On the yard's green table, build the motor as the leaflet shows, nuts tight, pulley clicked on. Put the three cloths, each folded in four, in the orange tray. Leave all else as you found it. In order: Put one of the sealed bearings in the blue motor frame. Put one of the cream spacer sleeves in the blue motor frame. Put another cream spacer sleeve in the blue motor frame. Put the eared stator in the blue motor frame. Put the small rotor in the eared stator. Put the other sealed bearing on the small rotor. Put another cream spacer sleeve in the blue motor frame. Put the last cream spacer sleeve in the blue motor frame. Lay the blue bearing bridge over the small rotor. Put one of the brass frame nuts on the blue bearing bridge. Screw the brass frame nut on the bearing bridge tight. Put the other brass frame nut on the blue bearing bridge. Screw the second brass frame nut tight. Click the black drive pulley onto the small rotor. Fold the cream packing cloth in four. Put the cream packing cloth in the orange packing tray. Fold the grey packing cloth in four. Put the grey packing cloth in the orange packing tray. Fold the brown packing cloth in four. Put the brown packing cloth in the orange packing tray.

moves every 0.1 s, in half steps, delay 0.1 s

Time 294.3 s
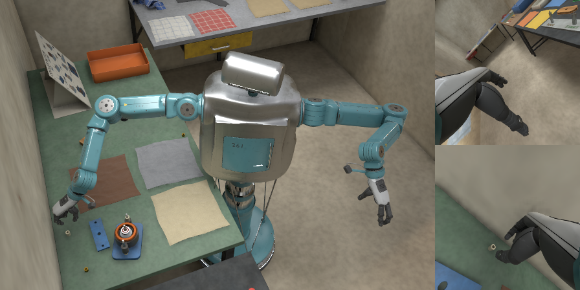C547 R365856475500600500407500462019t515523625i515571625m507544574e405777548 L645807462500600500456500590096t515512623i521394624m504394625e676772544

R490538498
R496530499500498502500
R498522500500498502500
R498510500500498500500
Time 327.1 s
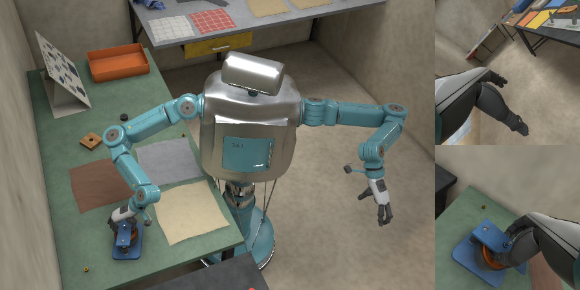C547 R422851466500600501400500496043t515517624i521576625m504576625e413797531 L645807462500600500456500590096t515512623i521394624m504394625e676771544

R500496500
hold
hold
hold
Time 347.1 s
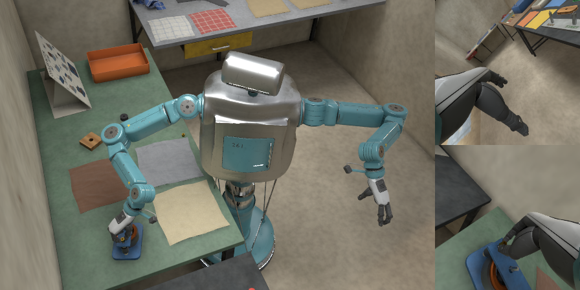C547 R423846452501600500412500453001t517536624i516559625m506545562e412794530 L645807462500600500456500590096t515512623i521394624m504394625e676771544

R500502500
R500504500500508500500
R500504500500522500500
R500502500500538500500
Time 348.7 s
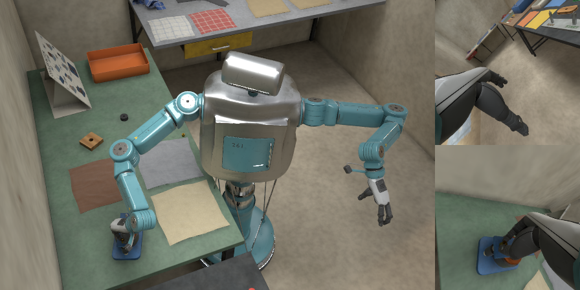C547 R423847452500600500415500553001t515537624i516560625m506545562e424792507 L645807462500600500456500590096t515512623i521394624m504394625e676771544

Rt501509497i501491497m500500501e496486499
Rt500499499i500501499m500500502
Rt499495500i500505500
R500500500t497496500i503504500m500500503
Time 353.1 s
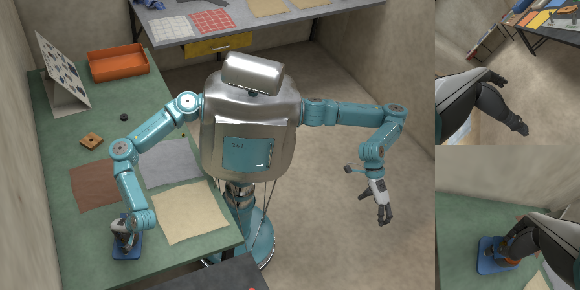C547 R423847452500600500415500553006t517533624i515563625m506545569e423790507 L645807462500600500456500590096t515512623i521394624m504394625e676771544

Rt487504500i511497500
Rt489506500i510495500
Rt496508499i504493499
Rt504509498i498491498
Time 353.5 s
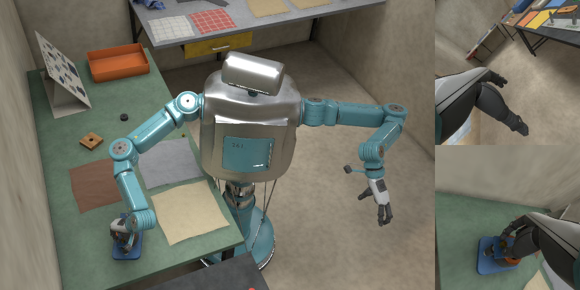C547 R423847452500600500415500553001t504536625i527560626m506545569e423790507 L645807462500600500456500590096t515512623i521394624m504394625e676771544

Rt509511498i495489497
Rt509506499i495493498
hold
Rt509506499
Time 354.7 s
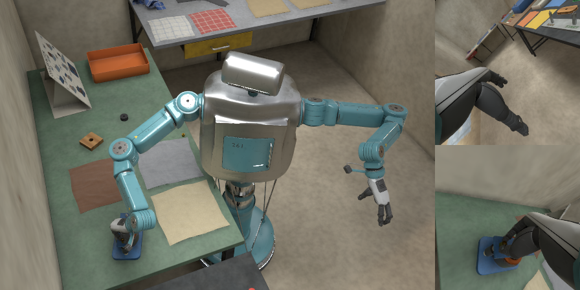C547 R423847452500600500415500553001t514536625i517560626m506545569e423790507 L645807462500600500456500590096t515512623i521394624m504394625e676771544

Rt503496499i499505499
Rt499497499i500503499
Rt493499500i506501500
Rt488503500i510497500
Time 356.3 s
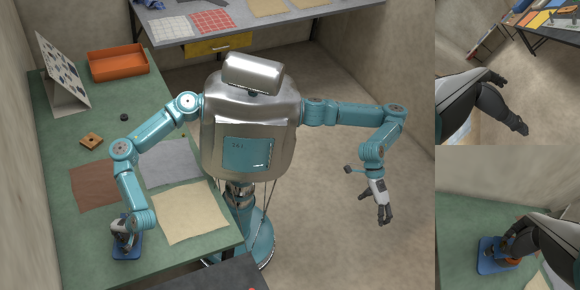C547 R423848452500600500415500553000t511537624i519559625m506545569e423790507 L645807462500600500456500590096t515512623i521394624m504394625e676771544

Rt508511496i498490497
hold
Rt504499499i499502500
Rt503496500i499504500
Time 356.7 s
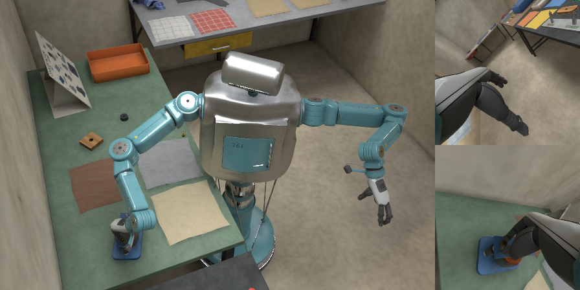C547 R423848452500600500415500553002t516536624i516560626m506545569e423790507 L645807462500600500456500590096t515512623i521394624m504394625e676771544

Rt501496500i499504500
Rt495498500i503502500
Rt490501500i509499500
Rt487505500i512496500
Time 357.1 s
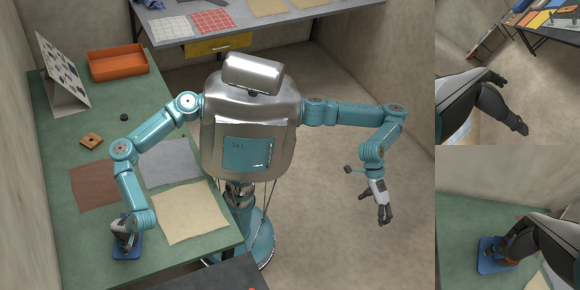C547 R423848452500600500415500553007t515533624i517564626m506545569e423790507 L645807462500600500456500590096t515512623i521394624m504394625e676771544

Rt491506500i509494500
Rt498508499i503493499
Rt505509499i497491498
Rt508510498i494490497
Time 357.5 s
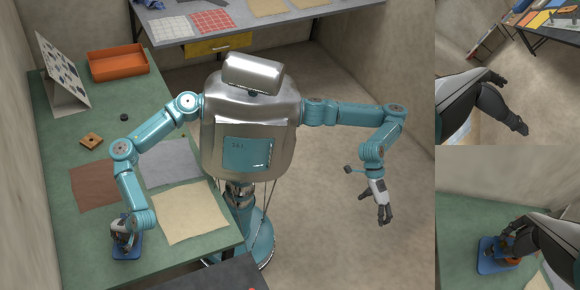C547 R423848452500600500415500553000t506540624i527556625m506545569e423790507 L645807462500600500456500590096t515512623i521394624m504394625e676771544

Rt509506499i496493498
Ri497494498
Rt509506499i497494498
Rt509507498i496494497
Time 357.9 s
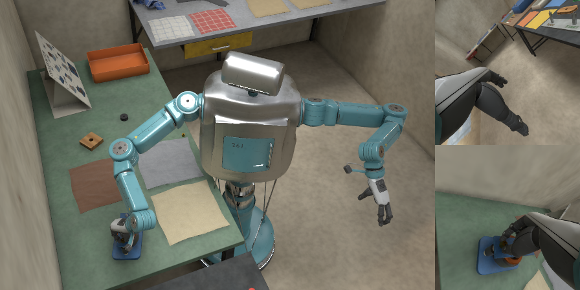C547 R423848452500600500415500553000t507540624i524556626m506545569e423790507 L645807462500600500456500590096t515512623i521394624m504394625e676771544

Rt509508497i495493497
Rt510508496
Rt509509496i496491496
Rt509511496
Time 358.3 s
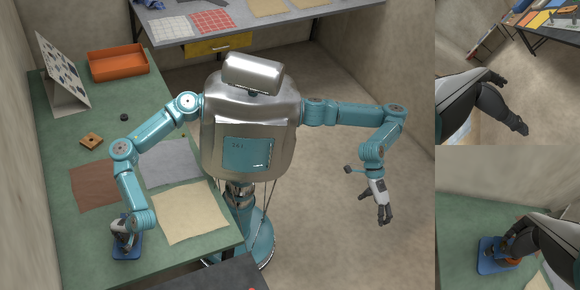C547 R423848452500600500415500553000t511537624i519559626m506545569e423790507 L645807462500600500456500590096t515512623i521394624m504394625e676771544

Ri499490497
Rt504500500i499501500
Rt502497500i499504500
R500500500t501496500i499504500
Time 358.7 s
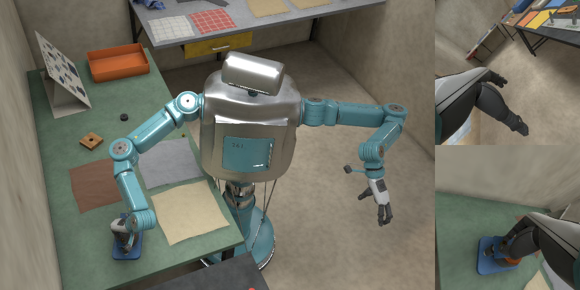C547 R423848452500600500415500553003t517535624i515561626m506545569e423790507 L645807462500600500456500590096t515512623i521394624m504394625e676771544

Rt498497500i502503500
Rt492500500i507501500
Rt488503500i511497500
Rt488506500i510494500
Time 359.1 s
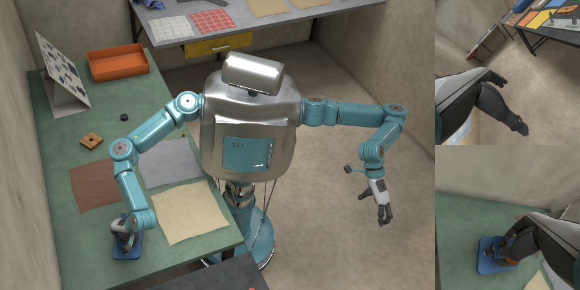C547 R423848452500600500415500553006t510533624i522563626m506545569e423790507 L645807462500600500456500590096t515512623i521394624m504394625e676771544

Rt494507499i505493499
Rt502509499i499492498
Rt508510498i495490497
Rt510507499
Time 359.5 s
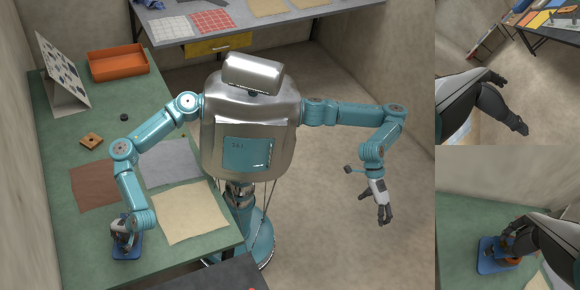C547 R423848452500600500415500553000t505540624i526556625m506545569e423790507 L645807462500600500456500590096t515512623i521394624m504394625e676771544

Ri497494498
Rt509506499i497494498
Rt509506498i496494498
Rt510507497i496493497
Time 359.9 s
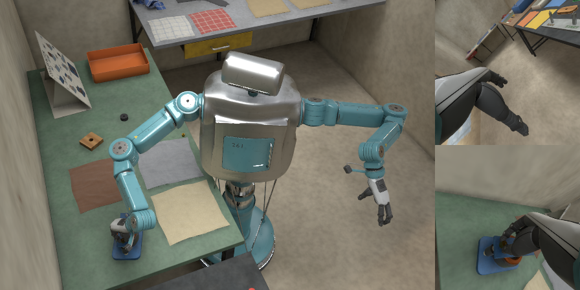C547 R423848452500600500415500553000t508540624i524557625m506545569e423790507 L645807462500600500456500590096t515512623i521394624m504394625e676771544

Ri496492497
Rt509509497i496492497
Rt509510497i497491497
Rt508511496
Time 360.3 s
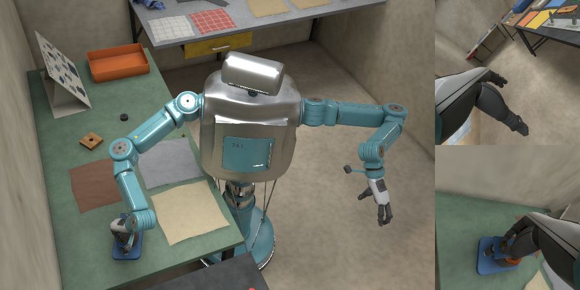C547 R423848452500600500415500553001t512536624i518559626m506545569e423790507 L645807462500600500456500590096t515512623i521394624m504394625e676771544

Rt505501500i498500500
Rt504498499i499503499
Rt503496499i499505499
Rt500497499
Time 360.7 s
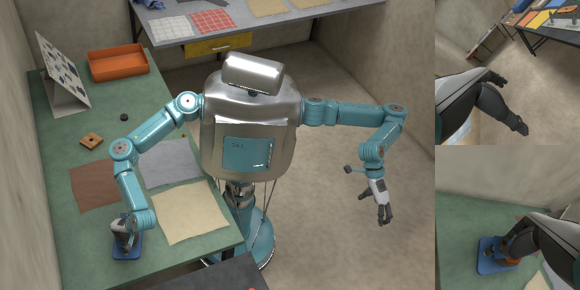C547 R423848452500600500415500553004t517534624i515562625m506545569e423790507 L645807462500600500456500590096t515512623i521394624m504394625e676771544

Rt494498500i505502500
Rt489502500i510498500
Rt487505500i511495500
Rt492507500i508494500
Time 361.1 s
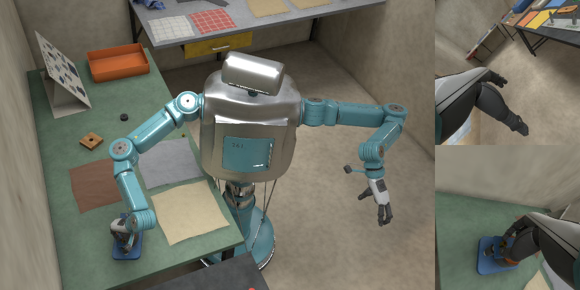C547 R423848452500600500415500553004t507534624i525562625m506545569e423790507 L645807462500600500456500590096t515512623i521394624m504394625e676771544

Rt499508500i501492500
Rt506510499i496490498
Rt508510498i494489497
Rt509506499i496494498
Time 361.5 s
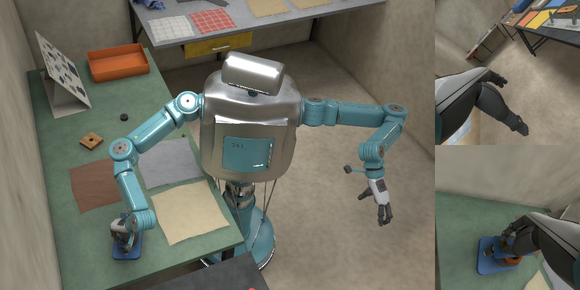C547 R423848452500600500415500553000t506541624i525555625m506545569e423790507 L645807462500600500456500590096t515512623i521394624m504394625e676771544

hold
Rt509506498i497494497
Rt509507497i496493497
Rt510508497
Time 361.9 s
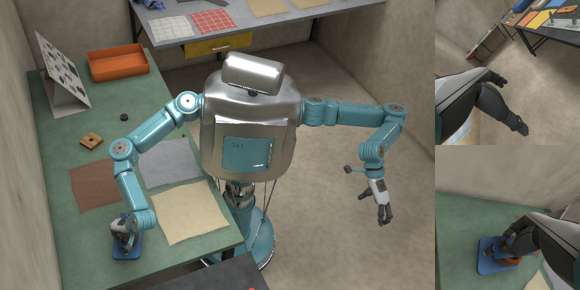C547 R423848452500600500415500553000t508539624i523557625m506545569e423790507 L645807462500600500456500590096t515512623i521394624m504394625e676771544

Ri496492497
Rt509510497i497491497
Rt508511496
hold
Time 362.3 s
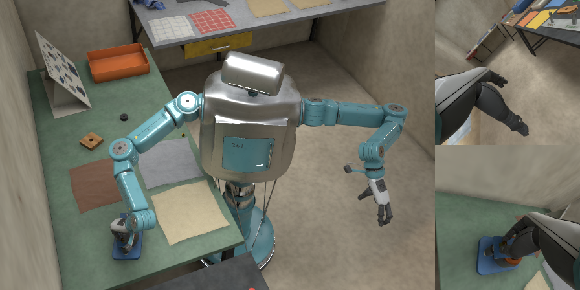C547 R423848452500600500415500553001t514536625i517560626m506545569e423790507 L645807462500600500456500590096t515512623i521394624m504394625e676771544

Rt504499499i499501499
Rt503496500i498504500
Ri499504500
Rt497498500i502503500
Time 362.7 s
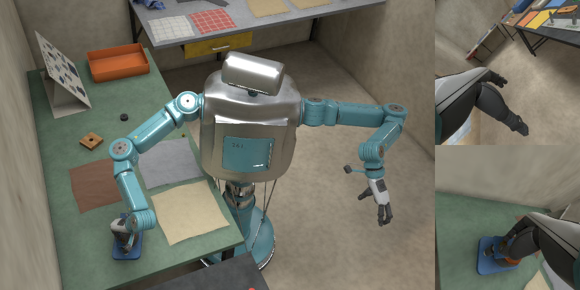C547 R423848452500600500415500553006t517533624i515563626m506545569e423790507 L645807462500600500456500590096t515512623i521394624m504394625e676771544

Rt491500500i508500500
Rt487504500i511497500
Rt489506500i510495500
Rt496508499i504493499
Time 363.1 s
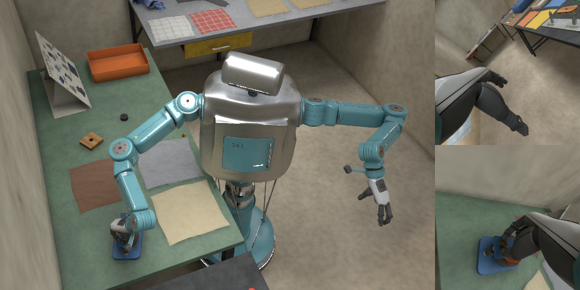C547 R423848452500600500415500553004t507534625i525562626m506545569e423790507 L645807462500600500456500590096t515512623i521394624m504394625e676771544

Rt504509499i498491498
Rt508510498i494489497
Rt509506499i495493498
Rt509506499
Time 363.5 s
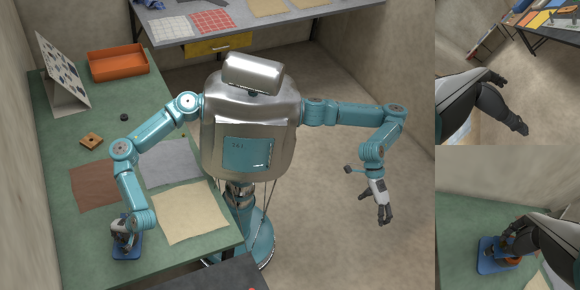C547 R423848452500600500415500553000t506541624i524556625m506545569e423790507 L645807462500600500456500590096t515512623i521394624m504394625e676771544

Ri497494498
R500502500t509507498
R500502500t509508497i496493497
Rt510508496
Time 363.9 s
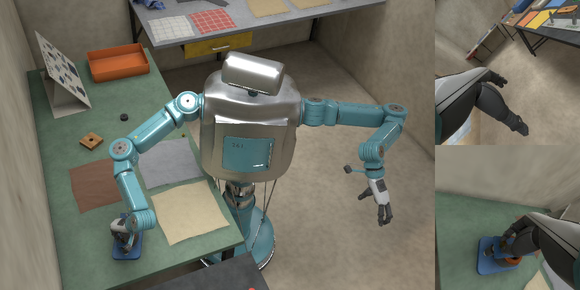C547 R423848452500600500415500553000t509538624i522558626m506545569e423790507 L645807462500600500456500590096t515512623i521394624m504394625e676771544

Rt510509496i496491496
hold
hold
Rt504501500i499501500
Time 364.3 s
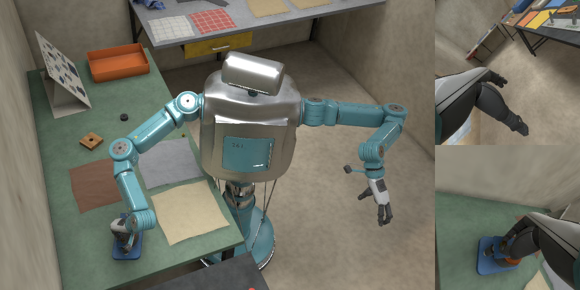C547 R423848452500600500415500553001t514536624i517559625m506545569e423790507 L645807462500600500456500590096t515512623i521394624m504394625e676771544

Rt503498500i498503500
Rt503496500i499505500
Rt499497500i500503500
Rt493499500i506501500
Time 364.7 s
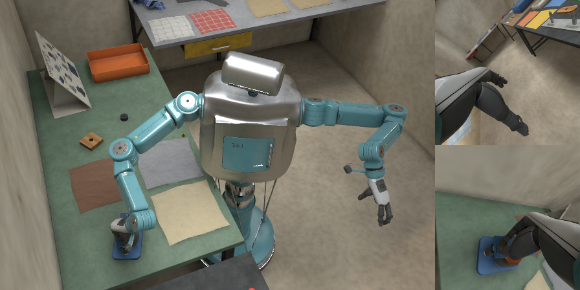C547 R423848452500600500415500553007t517533624i516564625m506545569e423790507 L645807462500600500456500590096t515512623i521394624m504394625e676771544

Rt488503500i510498500
Rt488506500i511495500
Rt493507499i506494499
Rt501508499i500492499
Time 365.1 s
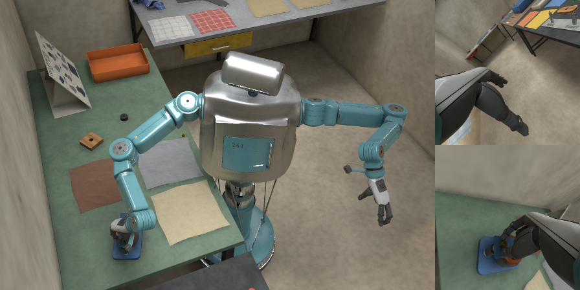C547 R423848452500600500415500553002t505536625i526561626m506545569e423790507 L645807462500600500456500590096t515512623i521394624m504394625e676771544

Rt507510498i496490497
Rt508510498i495490497
Rt509506499i497494498
Ri497494498
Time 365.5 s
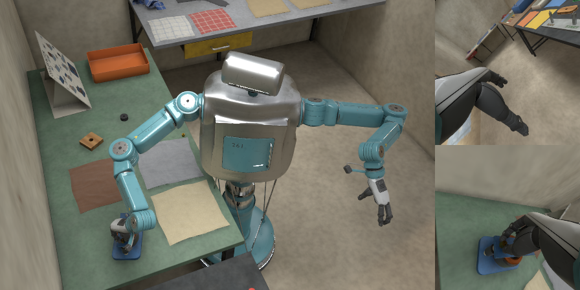C547 R423848452500600500415500553000t506541624i524556625m506545569e423790507 L645807462500600500456500590096t515512623i521394624m504394625e676771544

Rt509506498i496494497
Rt510507497
Ri496492497
Rt509509497i496492497
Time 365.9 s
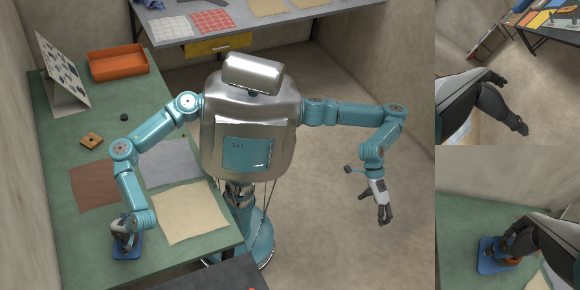C547 R423848452500600500415500553000t509538624i521558625m506545569e423790507 L645807462500600500456500590096t515512623i521394624m504394625e676771544

Rt509510497i496491497
Rt508511496i498490497
hold
Rt504499499i500502500
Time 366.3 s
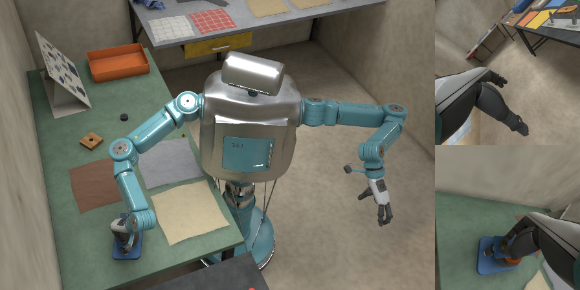C547 R423848452500600500415500553001t515536624i516560626m506545569e423790507 L645807462500600500456500590096t515512623i521394624m504394625e676771544

Rt503496500i499504500
Rt501496500i499504500
Rt495498500i503503500
Rt490501500i509499500
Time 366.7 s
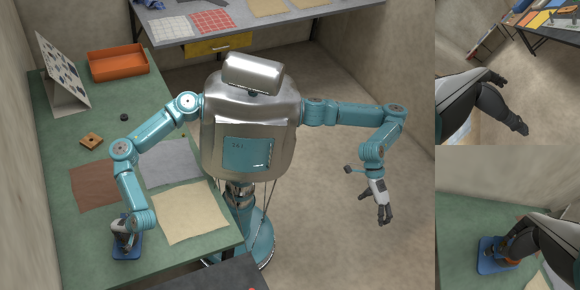C547 R423848452500600500415500553007t516533624i516564626m506545569e423790507 L645807462500600500456500590096t515512623i521394624m504394625e676771544

Rt487505500i512496500
Rt491507500i509494500
Rt498508499i503493499
Rt505509499i497491498
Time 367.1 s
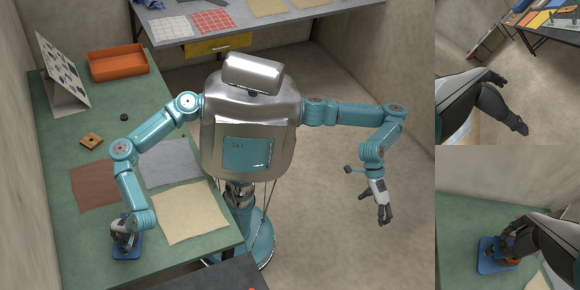C547 R423848452500600500415500553000t504539624i528558626m506545569e423790507 L645807462500600500456500590096t515512623i521394624m504394625e676771544

Rt508510498i494489497
Rt509506499i496493498
Ri497494498
Rt509506498i497494497
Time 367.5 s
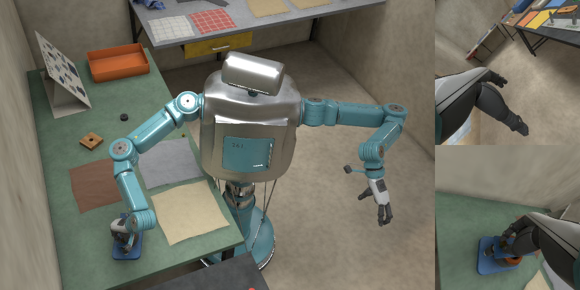C547 R423848452500600500415500553000t507540624i524556626m506545569e423790507 L645807462500600500456500590096t515512623i521394624m504394625e676771544

Rt509507498i496494497
Rt510508497i496493497
Ri496492497
Rt509509496i496491496
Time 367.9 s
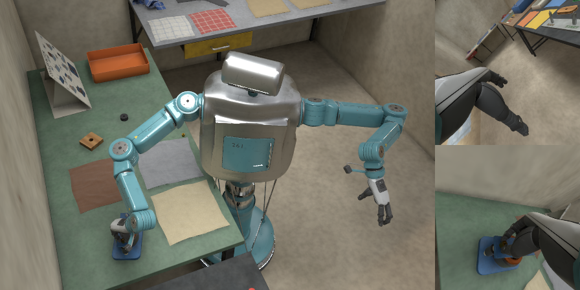C547 R423848452500600500415500553000t510538624i521558626m506545569e423790507 L645807462500600500456500590096t515512623i521394624m504394625e676771544

Rt509510496
Rt508511496i499490497
Rt504500500i499501500
R500500500t503497500i499504500
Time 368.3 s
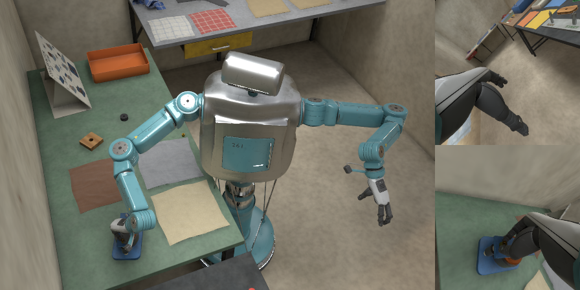C547 R423848452500600500415500553001t515536624i516560626m506545569e423790507 L645807462500600500456500590096t515512623i521394624m504394625e676771544

Rt502496500i499504500
Rt498497500i502503500
Rt492500500i507501500
Rt488504500i511497500
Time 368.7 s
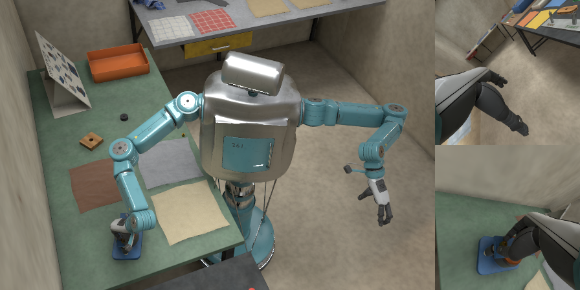C547 R423848452500600500415500553007t516532624i517564626m506545569e423790507 L645807462500600500456500590096t515512623i521394624m504394625e676771544

Rt488506500i510495500
Rt495507499i505493499
Rt502509499i499491498
Rt508510498i495490497
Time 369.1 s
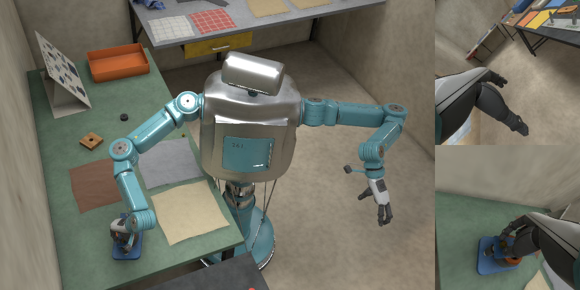C547 R423848452500600500415500553000t504539624i528558625m506545569e423790507 L645807462500600500456500590096t515512623i521394624m504394625e676771544

Rt509507499
Rt509506499i496494499
hold
Rt509507498i496494498
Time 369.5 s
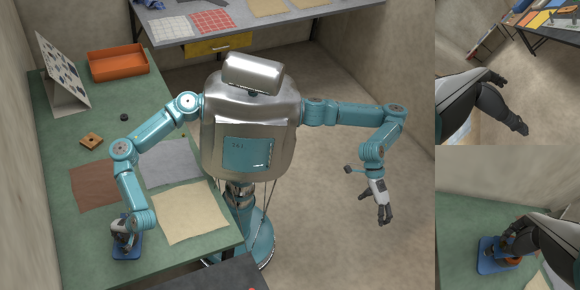C547 R423848452500600500415500553000t507540624i524556626m506545569e423790507 L645807462500600500456500590096t515512623i521394624m504394625e676771544

Rt509507497i496493496
Rt510508496i496493496
Ri496492496
Rt509511496i497491497
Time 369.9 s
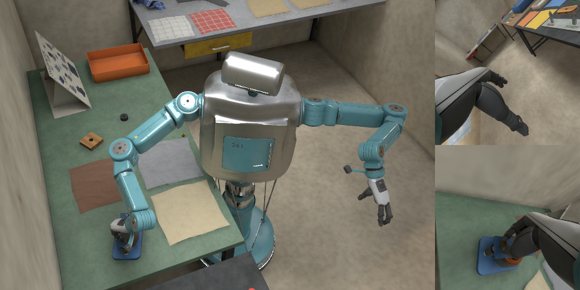C547 R423848452500600500415500553000t511537624i520558625m506545569e423790507 L645807462500600500456500590096t515512623i521394624m504394625e676771544

hold
Rt504501500i498501500
Rt503499500i499503500
Rt503496500i499505500
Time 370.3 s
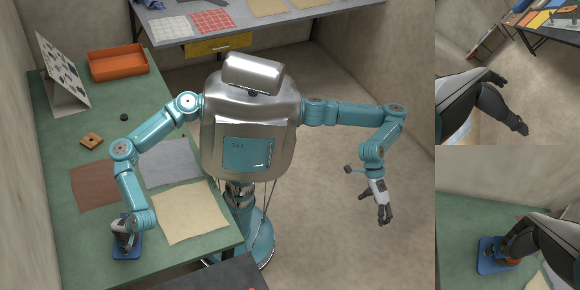C547 R423848452500600500415500553003t516535624i516561626m506545569e423790507 L645807462500600500456500590096t515512623i521394624m504394625e676771544

Rt500497500i500503500
Rt495498500i505502500
Rt489502500i510498500
Rt487505500i511495500
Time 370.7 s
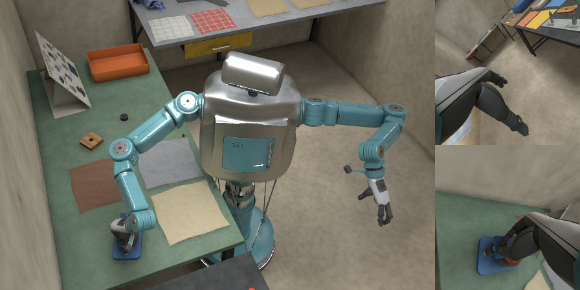C547 R423848452500600500415500553007t514532624i518564626m506545569e423790507 L645807462500600500456500590096t515512623i521394624m504394625e676771544

Rt491507499i507494499
Rt499508499i501493499
Rt506510498i496491498
Rt509510498i495490497
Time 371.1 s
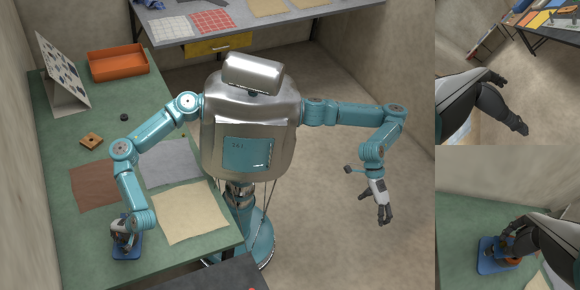C547 R423848452500600500415500553000t505540624i526557625m506545569e423790507 L645807462500600500456500590096t515512623i521394624m504394625e676771544

Rt509506499i496494498
hold
Rt509506499i497494498
Rt510507498i497493498
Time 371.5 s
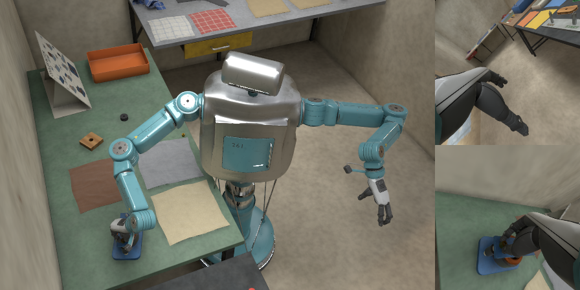C547 R423848452500600500415500553000t507540624i523557625m506545569e423790507 L645807462500600500456500590096t515512623i521394624m504394625e676771544

Rt510508497i496493497
Rt510509496
Rt509510496i496491496
Rt509511496
